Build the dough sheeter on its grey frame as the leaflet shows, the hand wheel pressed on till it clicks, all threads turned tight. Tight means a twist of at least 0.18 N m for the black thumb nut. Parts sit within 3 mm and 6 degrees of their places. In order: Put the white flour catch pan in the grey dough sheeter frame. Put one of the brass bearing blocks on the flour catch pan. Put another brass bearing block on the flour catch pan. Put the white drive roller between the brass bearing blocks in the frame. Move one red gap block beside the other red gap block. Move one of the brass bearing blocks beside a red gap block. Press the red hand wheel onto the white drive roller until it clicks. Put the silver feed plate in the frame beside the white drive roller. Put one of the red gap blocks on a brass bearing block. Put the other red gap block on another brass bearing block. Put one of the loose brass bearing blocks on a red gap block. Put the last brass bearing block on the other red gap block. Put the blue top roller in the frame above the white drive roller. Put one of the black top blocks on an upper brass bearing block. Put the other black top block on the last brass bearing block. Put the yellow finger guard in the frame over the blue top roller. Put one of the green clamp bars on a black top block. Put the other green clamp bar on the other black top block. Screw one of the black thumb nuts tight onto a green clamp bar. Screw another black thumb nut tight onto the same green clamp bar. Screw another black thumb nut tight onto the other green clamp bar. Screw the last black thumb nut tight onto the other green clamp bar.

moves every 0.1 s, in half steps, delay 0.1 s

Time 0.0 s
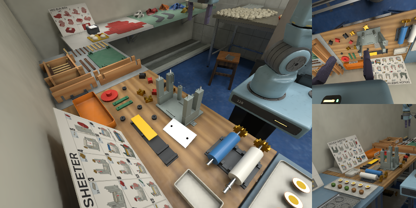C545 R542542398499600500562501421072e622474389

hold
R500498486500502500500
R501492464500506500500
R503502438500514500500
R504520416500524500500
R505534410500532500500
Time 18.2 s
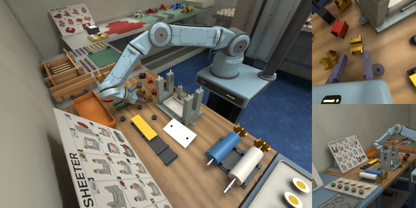C545 R476632387573564524531499405042e497553410

R505506505
hold
hold
R500500500500500500460
R500500500500500500460
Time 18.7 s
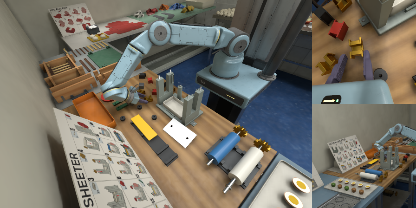C545 R477633389573564524531500405042e497553411

R500500500500500500460
R500500500500500500464
hold
hold
R500496500
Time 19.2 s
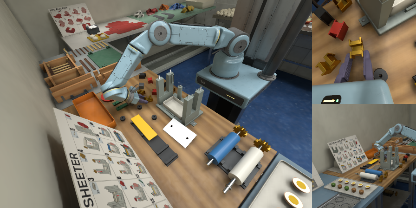C545 R477633389573564524531500405028e497553411

R500476500
R500452500
R502424502500494500500
R506404501500488500500
R510398499502484500500
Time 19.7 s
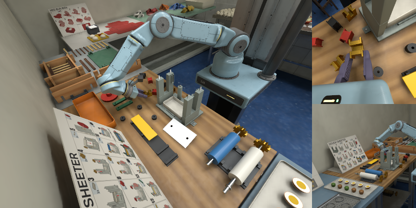C545 R478620389572564526534499406027e499545411

R514396498502482498500
R521396497500480498500
R531400494500480498500e541428496
R544408492500480498500e544428500
R556418490500480500500
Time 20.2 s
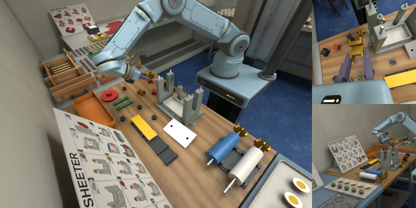C545 R484592388567564539550500414027e509524409

R575450485500482500500
R583484482500484500500
R561518487502490498500
R536536491
R513528496500500500500
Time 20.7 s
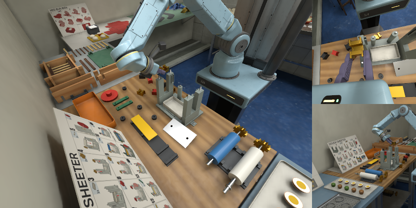C545 R502586384561563548562500421027e520510408

R504508499
hold
hold
hold
hold
hold
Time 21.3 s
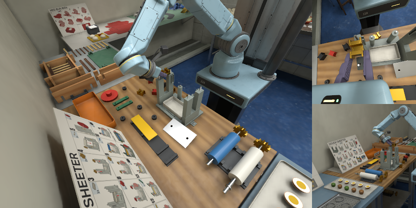C545 R503588383561564547562500421027e520510407

R498504500
R496508499
R496510499
R500512500
R500524500
R500538500
